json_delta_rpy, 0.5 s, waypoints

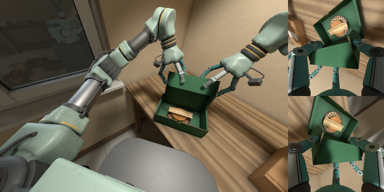R 505 -152 228, -4 44 -90, 17 89 42, 90, tips 0 -58 147, 41 23 147, -46 27 147. L 520 -18 227, -14 -41 -90, 3 91 -42, 89, tips 0 57 147, 41 -24 147, -45 -27 147. Base. Camera 105 22 495, 68 20 -70, 29 -96 0

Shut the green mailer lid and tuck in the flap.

{"right": {"position": {"x": -5.0, "y": 1.0, "z": -1.9}, "rotation": {"roll": 0.5, "pitch": -1.6, "yaw": 1.3}, "grip": 0.46, "thumb": {"thumb_x": 0.0, "thumb_y": 9.9, "thumb_z": -0.3}, "index": {"index_x": -7.6, "index_y": -5.0, "index_z": -0.9}, "middle": {"middle_x": 8.7, "middle_y": -5.0, "middle_z": -0.9}}, "left": {"position": {"x": -5.4, "y": 0.3, "z": -1.7}, "rotation": {"roll": -0.9, "pitch": -1.4, "yaw": -1.3}, "grip": 0.45, "thumb": {"thumb_x": 0.0, "thumb_y": -10.2, "thumb_z": -0.7}, "index": {"index_x": -8.3, "index_y": 4.9, "index_z": -1.7}, "middle": {"middle_x": 9.5, "middle_y": 4.9, "middle_z": -1.1}}, "base": {"forward": 0.0, "left": -0.1, "turn_left": 0.0}}
